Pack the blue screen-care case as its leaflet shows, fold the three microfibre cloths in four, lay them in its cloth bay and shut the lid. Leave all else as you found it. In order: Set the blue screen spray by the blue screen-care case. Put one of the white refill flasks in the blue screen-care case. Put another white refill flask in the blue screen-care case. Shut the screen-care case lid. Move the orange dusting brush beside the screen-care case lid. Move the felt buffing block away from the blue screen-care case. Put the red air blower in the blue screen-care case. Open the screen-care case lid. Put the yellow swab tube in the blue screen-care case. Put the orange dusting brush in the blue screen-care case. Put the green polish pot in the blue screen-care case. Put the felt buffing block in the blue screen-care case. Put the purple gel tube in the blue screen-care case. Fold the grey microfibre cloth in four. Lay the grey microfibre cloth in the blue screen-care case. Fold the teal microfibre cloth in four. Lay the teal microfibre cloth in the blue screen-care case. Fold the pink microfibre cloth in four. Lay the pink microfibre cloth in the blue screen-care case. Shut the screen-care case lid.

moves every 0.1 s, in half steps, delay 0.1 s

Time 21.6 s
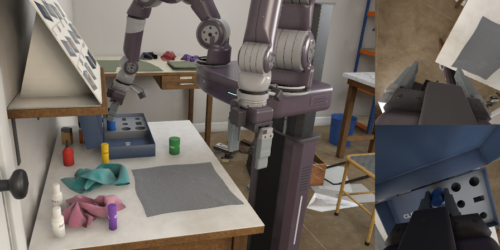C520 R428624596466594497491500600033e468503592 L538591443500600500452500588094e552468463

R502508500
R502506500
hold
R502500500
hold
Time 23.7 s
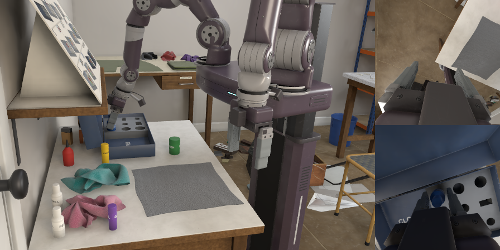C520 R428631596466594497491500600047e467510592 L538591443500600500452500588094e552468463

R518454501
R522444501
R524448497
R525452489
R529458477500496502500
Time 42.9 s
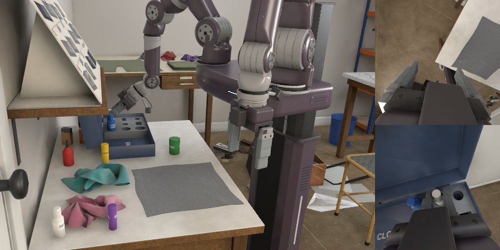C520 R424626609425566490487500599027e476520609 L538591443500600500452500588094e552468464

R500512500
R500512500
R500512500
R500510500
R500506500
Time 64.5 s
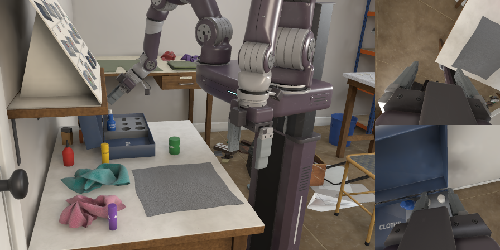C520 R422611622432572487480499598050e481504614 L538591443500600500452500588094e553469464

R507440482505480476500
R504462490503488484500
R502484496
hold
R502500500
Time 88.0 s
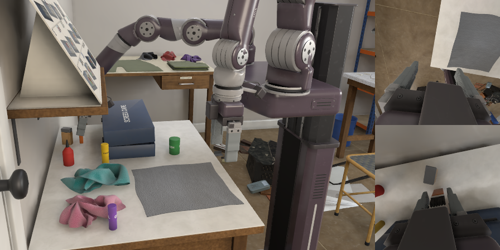C520 R402633580476597494477500597047e468532583 L526591451500600500477500597094e546469469

R502498502500500500496
hold
R502498500500500502496
hold
R502496500500500500496
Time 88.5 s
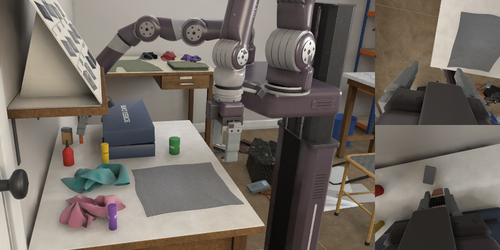C520 R402634580476597494477500597035e468532583 L526591451500600500477500597094e546469469

hold
R502498500500500500496
hold
hold
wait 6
R504470501
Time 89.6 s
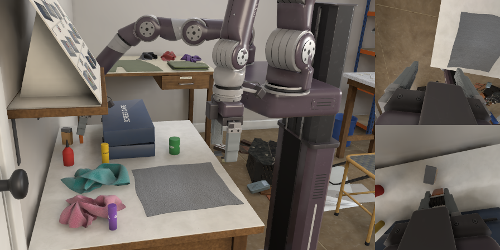C520 R402634580476597494477500597033e468532583 L526591451500600500477500597094e546469469

R507440503
R507426503
R509428502
R508430500
R506430501
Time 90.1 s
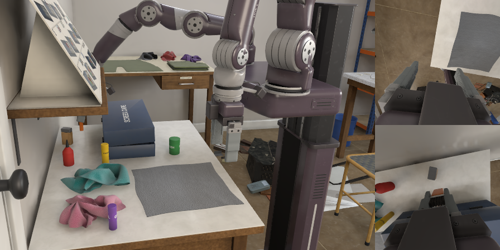C520 R403619580475597494477500597033e470519584 L526591451500600500477500597094e546469469

R506430501
R511430504
R521440510
R531454520
R551472534
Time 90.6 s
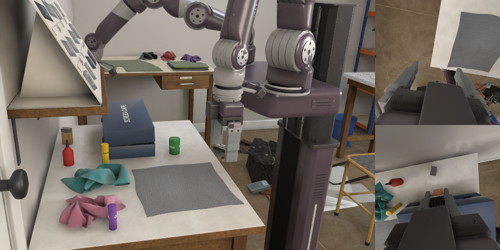C520 R407601583475597494477500597033e475501585 L526591451500600500477500597094e546469469

R568488546
R575496553
R578498554
R580500554
R578500554
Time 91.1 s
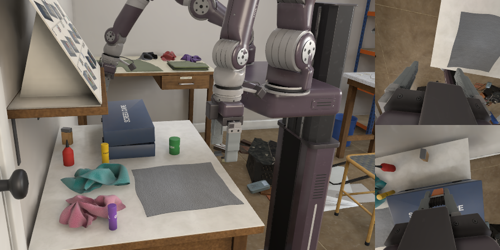C520 R423599594475597494476500597033e481491591 L526591451500600500477500597094e546469469

R578500554
R578502554
R580502554
R580500554502500498500
R580500556
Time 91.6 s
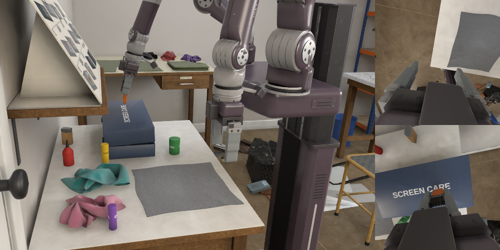C520 R443599608475597493477501597033e489483601 L526591451500600500477500597094e546469469

R580502556e530484543
R582502554e530486544
R582502554
R579502552
R579502552
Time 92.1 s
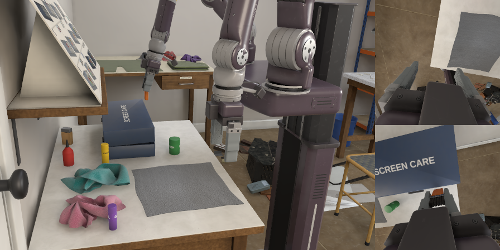C520 R463599622476597493476501597033e498479612 L526591452500600500477500597094e545469468

R572510546
R560520538
R538538524
R519552512
R507562505
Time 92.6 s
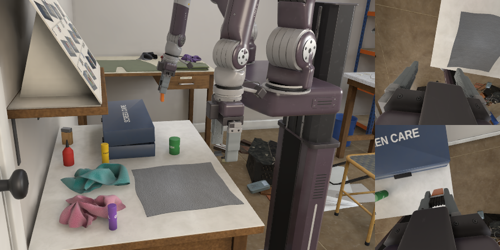C520 R477606632476597493476501597033e507482621 L526591452500600500477500597094e545469468

R504564501
R504566501
R504566501
R504566501
R504560499
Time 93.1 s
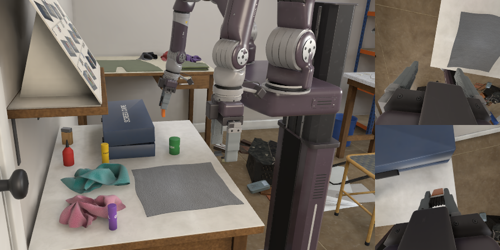C520 R478624633476597493476501597033e505498624 L526591452500600500477500597094e545469468

R502536500
R502512500
hold
hold
hold
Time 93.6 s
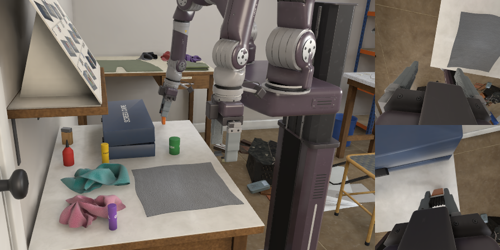C520 R479630633476597494477500597033e505507625 L526591452500600500477500597094e545469468

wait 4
R500502500
R500506500
R502508500
R502508500
R502508500
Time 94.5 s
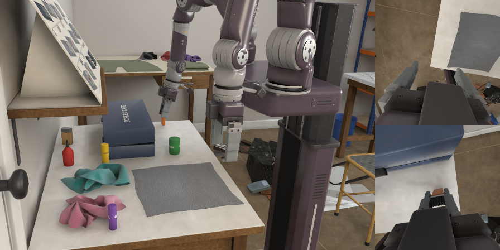C520 R479632633476597494477500597033e505508625 L526591452500600500477500597094e545469468

R500506500
hold
R502500498
hold
hold
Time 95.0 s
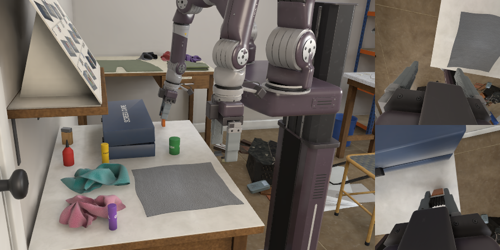C520 R478633633476597494477500597033e505510625 L526591452500600500477500597094e545469468

R502500500500500500517
hold
hold
hold
hold
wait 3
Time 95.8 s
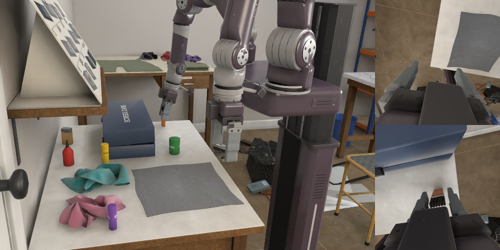C520 R479633633476597494477500597050e505510625 L526591452500600500477500597094e545469468

hold
hold
hold
hold
R502472500
R502444500
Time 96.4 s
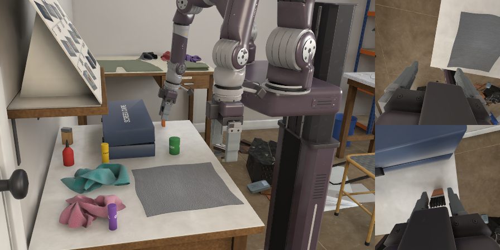C520 R479633633476597494477500597050e505510625 L526591452500600500477500597094e545469468

R502430500
R502432498
R500432498
R500434498
R494440493
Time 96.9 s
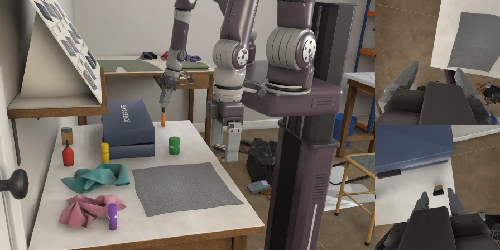C520 R479617633475597494477500597050e507495623 L526591452500600500477500597094e545469468

R487450487
R468462474500504502500
R450476460498508502500
R438486450499508504500
R433492445499508504500
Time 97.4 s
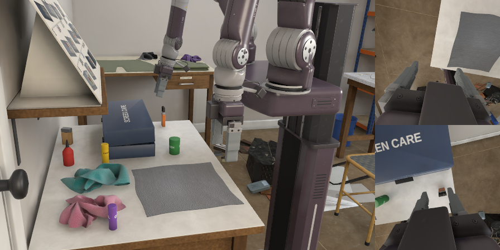C520 R472606628475597495480500598050e504484617 L526591452500600500477500597094e545469468

R431494446499508504500
R429494446497508507500
R429494446497508507500
R431494446499508506500
R431494446499508504500
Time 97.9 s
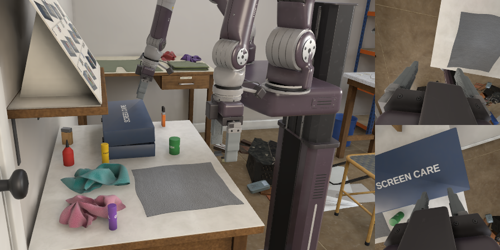C520 R453605613471596496487500599050e495485605 L526591451500600500477500597094e545469468

R428494444499508504500
R429496446499508506500
R429496448499508506500
R429500450497510507500
R430508454497510507500
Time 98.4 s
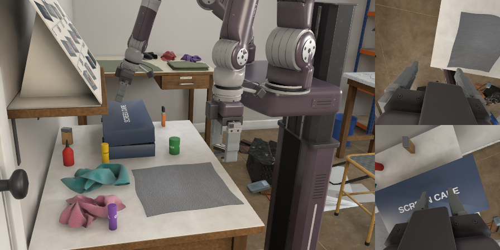C520 R435604599467594499494500600050e485488594 L526591451500600500477500597094e545469468

R438512462499508506500
R450512470499506504500
R456510475499506504500e483530479 Le502502502
R451512472499506504497e485538479
R441516466501508504500e483546471
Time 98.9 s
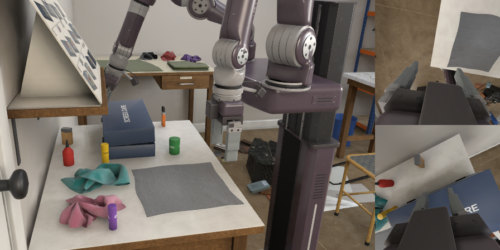C520 R421608590463593500501501600050e477494588 L526591451500600500477500597094e544468467

R427514459501512506500
R418526455504514507500
R420530452502514508500
R429528456500512508500
R438524462500510508500
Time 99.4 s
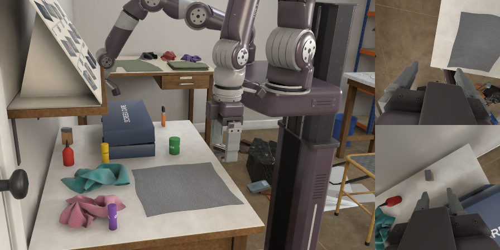C520 R404615580460591504510500599047e472508579 L526591451500600500477500597094e546469469

R464514477
R488504492
hold
hold
R502498502
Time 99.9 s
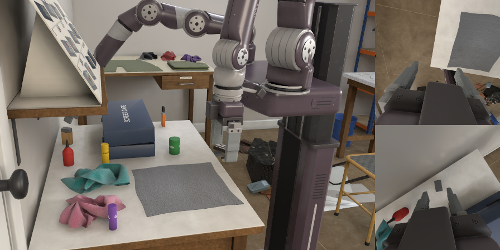C520 R395618574457590506514500599047e470517575 L526591451500600500477500597094e546469469

hold
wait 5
R495516503500500500497
R487534505
R483546506500498500500
R483542506
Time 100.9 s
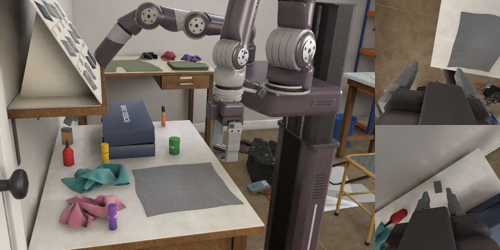C520 R394622575457590506515500599044e469522576 L526591451500600500477500597094e546469469

R487536505
R489530505500500502496
R492526502
R494524501
R496514501
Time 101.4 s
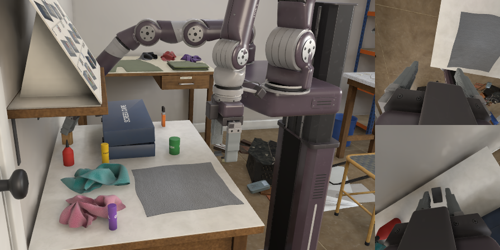C520 R390632576457590506514500599040e468535577 L526591451500600500477500597094e546469469

hold
hold
hold
R504498499500498500496
hold
hold
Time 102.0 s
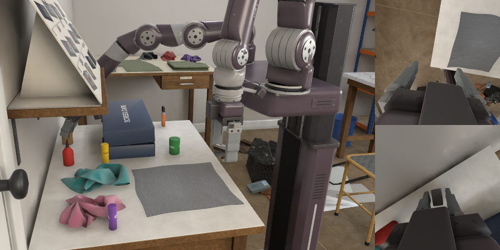C520 R389634576457590506513500599040e469538577 L526591451500600500477500597094e546469469

R502498500500500500496
hold
R502496502500500500496
R502496502
R502498502498500500496
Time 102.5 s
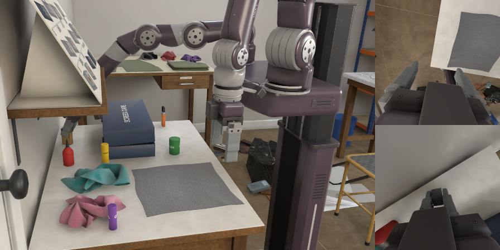C520 R389634576457590506513500599028e469538577 L526591451500600500477500597094e546469469

hold
R502498500500502500496
hold
hold
hold
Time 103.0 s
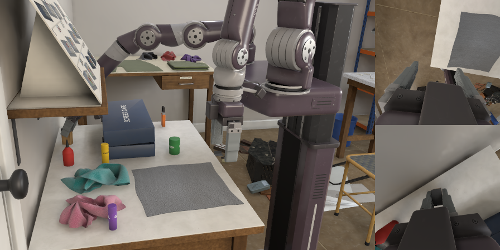C520 R389634576457590506514500599025e469538577 L526591451500600500477500597094e546469469

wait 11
Re517524502
Re523534503
Re530546504
R504488501500498500500
R511464504
R517442504500496500500
R521432503500496500500
R521430503500496500500
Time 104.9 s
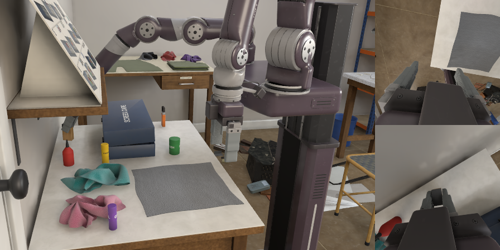C520 R391628576457590505512500599025e468530577 L526591451500600500477500597094e546469469

R521430503500496500500
R520432506500496500500
R520434506500496498500
R526438508500496498500
R538448512
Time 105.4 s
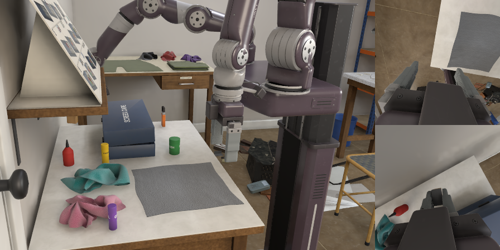C520 R396610577456590503508500600025e471510578 L526591451500600500477500597094e546469469

R551462519
R568480528
R581492533
R585498534
R587500534
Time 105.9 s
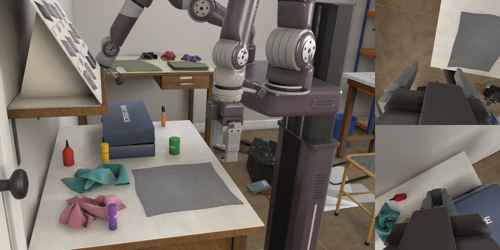C520 R410602583456590502507501600025e478495582 L526591451500600500477500597094e546469469

R590500535
R589500533504504501500
R585500530504508499500
R577498534502512500500
R580500538500514500500
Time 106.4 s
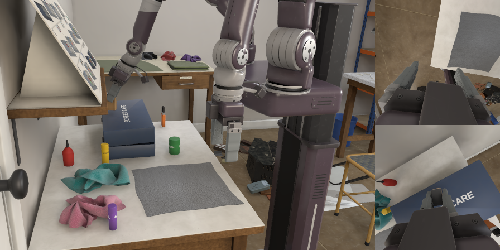C520 R432602591456590503509500600025e489488587 L526591451500600500477500597094e546469469

R584500537500516500500
R588498538502518498500
R588498538502518498500
R586498536500518500500
R586500536500518500500
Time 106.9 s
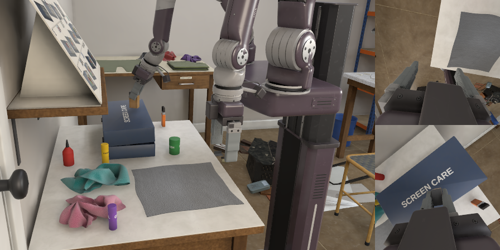C520 R454602601457590510523500597025e496483592 L526591451500600500477500597094e546469469

R588500536500518500500
R588502536502518498500
R581506533502518498500
R570514529500516500500
R548532520500510500500
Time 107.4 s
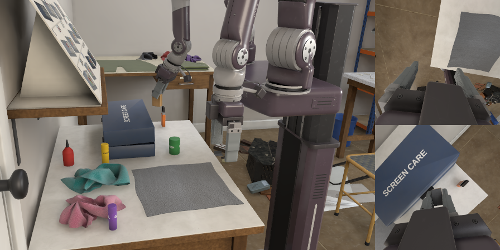C520 R476602610460590516538500593025e503481599 L526591451500600500477500597094e546469469

R527548510
R511560506
R505564503
R504566501
R504564499
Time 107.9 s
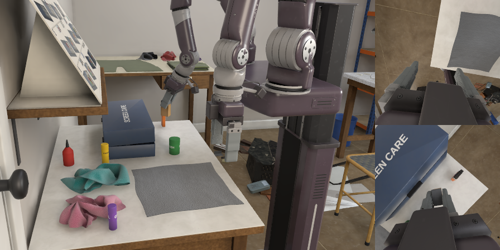C520 R482615613461590518542500591025e498495606 L526591451500600500477500597094e546469469

R504562499
R504556499
R504538499
R504520499
R502512500
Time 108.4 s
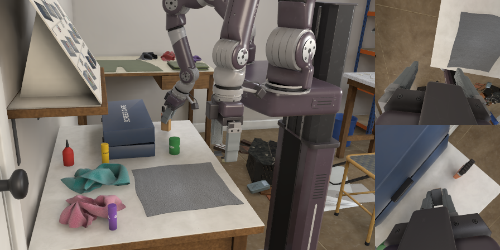C520 R483631613460590518542500591025e492511609 L526591452500600500477500597094e546469469

R502510500
R502506500
hold
hold
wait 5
R502498500500500500520
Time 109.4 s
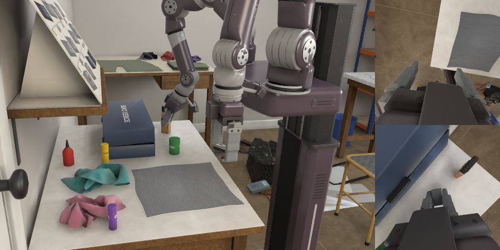C520 R483633613460590518542500591025e491514609 L526591451500600500477500597094e546469469

hold
hold
hold
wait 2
R502476500499500496500 L467508518501508512497
R504454499496500491503 L436518533499516523494
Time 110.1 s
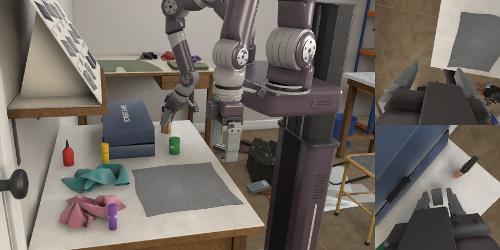C520 R483633613461590518542500591045e491514609 L525591452499600500477500597092e546469469

R504444499495500489500 L421522540498520527500
R504444499495500489500 L419522541498520529497
R502446498493500489500 L419520543499518531500
R498450492493500489506 L420518544499518531500e518552533
R493460485495496485500e510466488 L420518544499520531500e501546522
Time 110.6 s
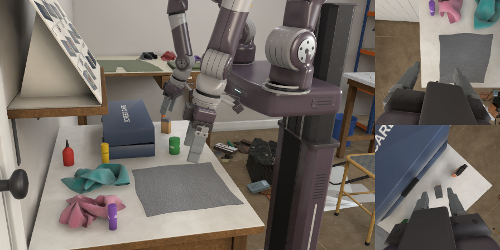C520 R483619612470594513542500591054e496497607 L504597462475597500494498600085e546478476

R485470479493490479507e495476489 L419520541499520531495e491544516
R475478473490484475500 L419520543501520531500
R472484467490482474507 L422518546500520529496
R471492463490482474500 L428518553504520526500e476544512
R473496463490480475506 L431520558505520523497
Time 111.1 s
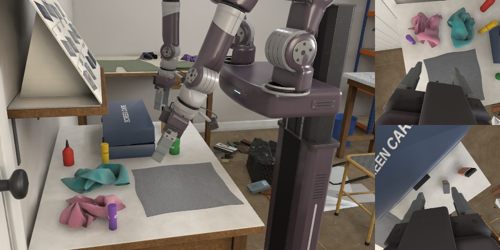C520 R478613606488599504531500595068e495487601 L483603474453588506512500599076e544491481

R479502470494476483500e474506483 L429522559505520521500e459542507
R485508479499472494505 L432522562507522521497e444536506
R491512488498468502500e490508494 L434522562507520521500e440538505
R496514491499466506505e496508501 L436522561507520523497e443542509
R499514494500468508500 L436518561507520523500
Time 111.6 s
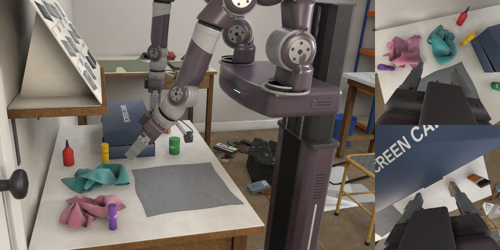C520 R473615599497600499507501600084e490489597 L465610490440578520530498595067e531501483

R499516494502466508506 L436520561507520521500
R500516492500466508500 L437518559506518517500
R500514492499468506500 L438518553503516516497
R501508496501480504500 L441516546502510510500
R502502498 L443514539501506504500
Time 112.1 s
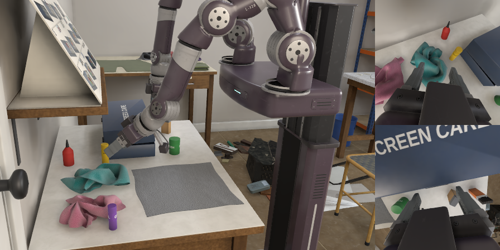C520 R473619598491600497478501597090e496494595 L448615505433567533545500589064e520514487

L445512537500504502500
L446512535
L446510535500502502500
L446510533500504500497
L446512533
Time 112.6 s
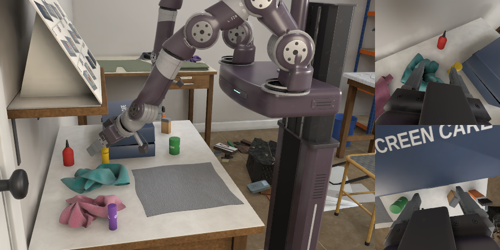C520 R473619598490600498476500597090e497495595 L431619516434566536548500588061e510525493

L444512533500502500500
L444512533500504502500
L449510530
L469506519
hold
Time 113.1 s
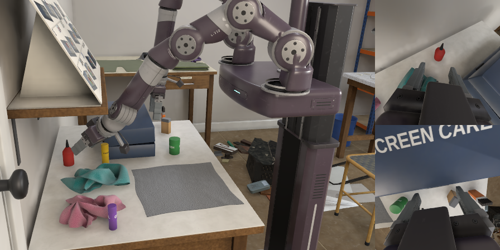C520 R472619598491600498476500597090e497495595 L418623523435566537550500587061e503532496

hold
hold
hold
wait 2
L504496499
hold
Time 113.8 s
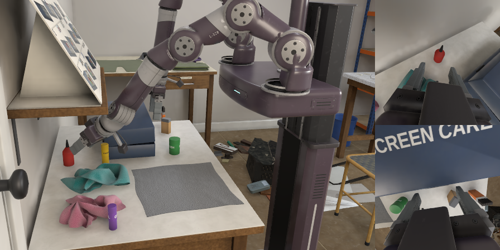C520 R472619598491600498477500597090e497495595 L418623524435566537550500587061e502533497

hold
L502498498
hold
hold
hold
hold
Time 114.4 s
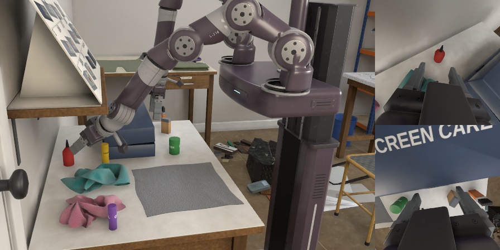C520 R473619598491600498477500597090e497495595 L418622523435566537550500587061e502533497

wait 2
L490508508500500500497
L476518520500500500496
L470522523
L468520523
L470518523
